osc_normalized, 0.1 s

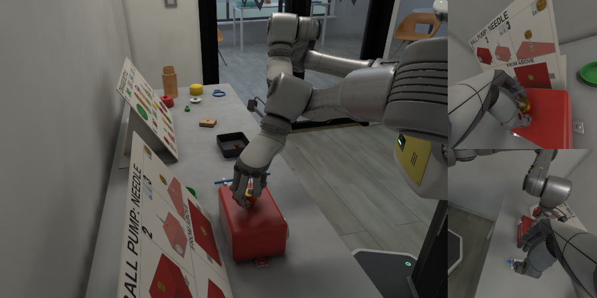R 480 13 203, 0 -1 -100, 0 100 -1, 30, tips 15 27 134, 26 73 135, 7 74 136, -11 44 71. L 541 280 114, 1 -2 -100, -48 -88 1, 38, tips 14 -24 134, 26 -78 136, 7 -77 135, -11 -44 71. Base. Camera 491 852 546, 16 -86 -48, -99 -17 -3

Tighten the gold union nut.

[0.000, 0.000, 0.000, 0.000, 0.000, 0.000, 0.41, 0.000, 0.000, 0.000, 0.000, 0.000, 0.000, 0.000, 0.000, 0.000, 0.000, 0.000, 0.000, 0.000, -0.003, -0.001, 0.004, -0.002, 0.239, 0.27, 0.000, 0.000, 0.000, 0.000, 0.000, 0.000, 0.000, 0.000, 0.000, 0.000, 0.000, 0.000, 0.000, 0.000, 0.000]
